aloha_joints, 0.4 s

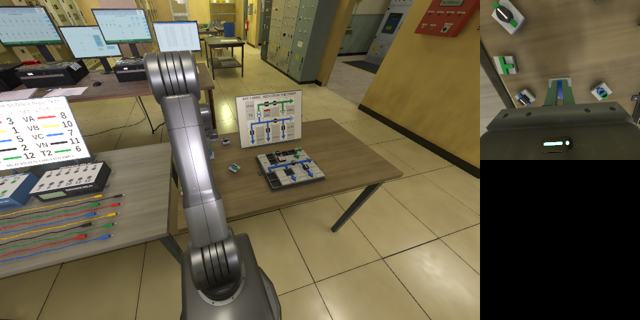R joints -1 43 78 0 59 7, 601 -51 899, 0 0 -100, -9 -100 0, 9. Torso joints 422. Base. Head -16 43. Camera -88 -23 1469, 70 -20 -69, -28 -96 0
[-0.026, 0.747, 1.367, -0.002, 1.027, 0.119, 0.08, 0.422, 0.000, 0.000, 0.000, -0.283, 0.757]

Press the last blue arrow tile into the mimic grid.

[0.168, 0.649, 1.552, -0.002, 0.939, -0.097, 0.00, 0.422, 0.000, 0.000, 0.001, -0.282, 0.756]
